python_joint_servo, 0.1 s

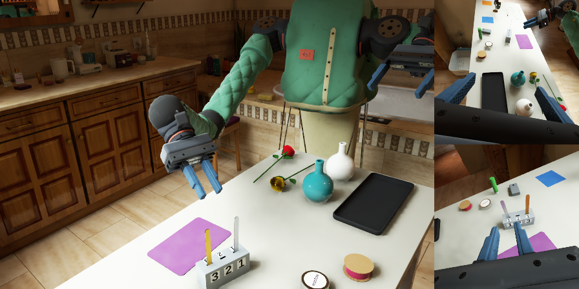R joints 57 5 -26 68 -120 73 -37, 1043 63 143, 35 74 -57, 90 -43 1, 28. L joints 40 77 -23 138 -112 64 30, 639 337 286, 72 -32 -61, -43 -90 -4, 110. Torso joints 584. Camera 1545 415 511, -77 -50 -40, -53 85 -4
right.servo_j([0.989, 0.083, -0.452, 1.183, -2.087, 1.273, -0.642])
right.gripper.move(0.028)
left.servo_j([0.691, 1.346, -0.395, 2.405, -1.947, 1.120, 0.529])
left.gripper.move(0.110)
torso.move(0.584)

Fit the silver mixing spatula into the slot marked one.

right.servo_j([0.999, 0.094, -0.449, 1.199, -2.076, 1.293, -0.628])
left.servo_j([0.692, 1.344, -0.396, 2.404, -1.947, 1.121, 0.528])
